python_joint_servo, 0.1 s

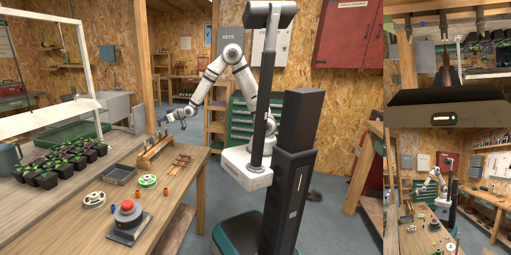R joints -55 23 128 12 -40 -7, 437 483 1010, 64 68 -35, -73 68 -1, 14. Torso joints 466. Base. Camera -723 744 1401, 87 -36 -35, -38 -92 -1
arm.servo_j([-0.956, 0.396, 2.226, 0.203, -0.700, -0.114])
arm.gripper.move(0.014)
torso.move(0.466)
base.move(0.000, 0.000, 0.000)

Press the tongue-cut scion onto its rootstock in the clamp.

arm.servo_j([-0.962, 0.408, 2.224, 0.223, -0.709, -0.149])
arm.gripper.move(0.000)
